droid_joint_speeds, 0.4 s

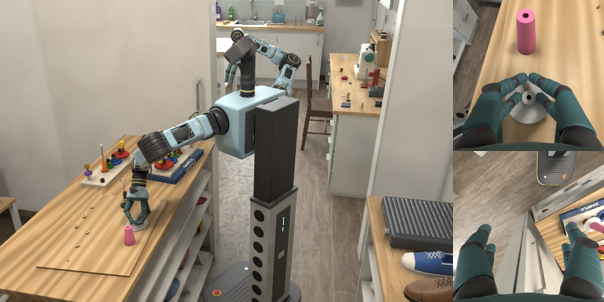R joints 137 67 -103 102 -65 116 129, 392 -330 397, 0 0 -100, 0 100 0, 112, tips 19 -66 131, 19 66 131, -19 66 131, -19 -66 131. L joints 60 103 -99 126 -124 90 70, 183 526 38, -37 49 -79, 80 60 0, 0, tips 19 7 131, 19 -9 131, -19 -18 131, -19 20 131. Torso joints 754. Base. Camera -975 1264 979, 61 -67 -43, -74 -67 -1

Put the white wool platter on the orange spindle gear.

[0.00, 0.00, 0.00, 0.00, 0.00, 0.00, 0.00, 0.00, 0.000, 0.000, 0.000, 0.000, 0.000, 0.000, 0.000, 0.000, 0.000, 0.000, 0.000, 0.000, 0.01, 0.04, 0.03, 0.04, 0.02, 0.03, -0.03, 1.00, 0.000, -0.006, -0.004, 0.000, 0.012, -0.006, 0.000, 0.017, -0.005, 0.000, -0.018, -0.005, 0.000, 0.000, 0.000, 0.000]
